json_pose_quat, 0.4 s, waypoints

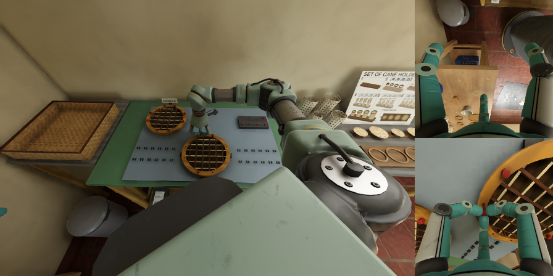R 516 -244 62, 0 0 -100, -85 53 0, 7, tips 0 -11 132, 11 6 132, -10 6 132. L 359 402 316, 0 0 -100, 0 -100 0, 142, tips 0 82 147, 71 -41 147, -71 -41 147. Base. Head -30 53. Camera 90 -37 644, 52 -31 -80, -51 -86 0
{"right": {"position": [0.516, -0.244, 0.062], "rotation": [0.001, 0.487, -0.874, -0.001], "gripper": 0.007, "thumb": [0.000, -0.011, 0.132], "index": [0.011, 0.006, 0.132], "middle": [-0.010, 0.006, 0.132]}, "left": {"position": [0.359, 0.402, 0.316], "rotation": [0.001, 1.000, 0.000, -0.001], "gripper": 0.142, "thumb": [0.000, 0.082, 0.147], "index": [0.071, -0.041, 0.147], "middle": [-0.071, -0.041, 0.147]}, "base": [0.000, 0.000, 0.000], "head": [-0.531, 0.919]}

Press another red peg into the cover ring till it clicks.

{"right": {"position": [0.517, -0.245, 0.055], "gripper": 0.000, "thumb": [0.000, 0.002, 0.121], "index": [-0.008, -0.005, 0.115], "middle": [0.008, -0.004, 0.116]}, "left": {"rotation": [0.000, 1.000, 0.000, 0.000]}}
